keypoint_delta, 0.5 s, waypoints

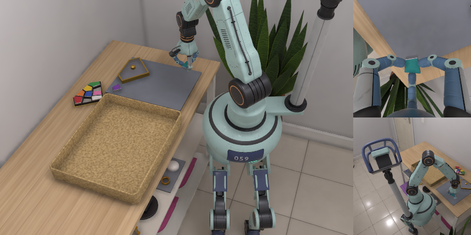R -1 1161 1495, -3 100 4, -22 -5 98, 29, tips 0 -23 133, 20 11 133, -18 11 132. Base. Camera 1241, -3 71 71, 100 4 0

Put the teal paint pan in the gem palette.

R406494441458495573431476518t500511493i486492491m512493492 B500500500
